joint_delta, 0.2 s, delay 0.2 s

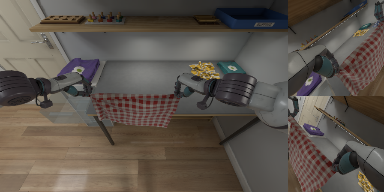R joints 67 72 -61 142 36 -54 53, 545 -173 1076, 26 13 -96, 86 41 29, 0, tips 21 49 154, 30 60 154, 11 62 155. L joints 74 89 -70 136 49 -34 41, 547 290 1077, 25 -14 -96, -86 42 -29, 0, tips 25 -57 152, 30 -75 153, 6 -64 154. Torso joints 524. Base. Head 0 49. Camera 161 0 1495, 66 0 -75, 0 -100 0

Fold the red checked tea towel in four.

R461480488485443489527500t506540480i498477488m496486492 L467477485490414487565500t502469483i499518493m500512494 B500500500 E499500
